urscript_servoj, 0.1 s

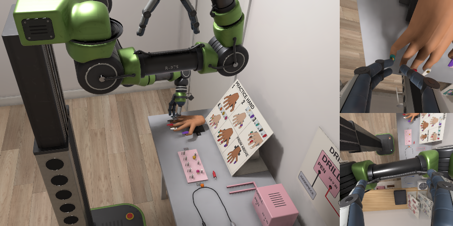R joints -5 81 125 -4 115 2, 274 -198 1628, 0 0 -100, 100 0 0, 126, tips 0 -75 146, 12 74 147, -12 74 147. L joints 23 13 63 34 -101 79, 439 320 862, -27 -3 -96, 12 -99 -1, 14, tips 0 17 146, 12 -14 145, -12 -15 147. Torso joints 808. Base. Camera 88 -982 2021, 19 74 -65, 97 -22 3
servoj([-0.0877, 1.4060, 2.1778, -0.0617, 2.0025, 0.0418]) # right
rq_move(0) # right
set_thumb([0.000, -0.075, 0.146]) # right
set_index([0.012, 0.074, 0.147]) # right
set_middle([-0.012, 0.074, 0.147]) # right
servoj([0.4036, 0.2293, 1.1069, 0.6004, -1.7661, 1.3800]) # left
rq_move(226) # left
set_thumb([0.000, 0.017, 0.146]) # left
set_index([0.012, -0.014, 0.145]) # left
set_middle([-0.012, -0.015, 0.147]) # left
set_torso([0.808])
set_base([0.000, 0.000, 0.0000])

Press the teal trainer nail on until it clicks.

servoj([-0.0889, 1.4035, 2.1695, -0.0626, 2.0111, 0.0419]) # right
servoj([0.4021, 0.2433, 1.0568, 0.6008, -1.7404, 1.3614]) # left
rq_move(224) # left
set_thumb([0.000, 0.016, 0.145]) # left
set_index([0.012, -0.015, 0.147]) # left
set_middle([-0.012, -0.015, 0.146]) # left
set_base([0.000, 0.000, -0.0004])
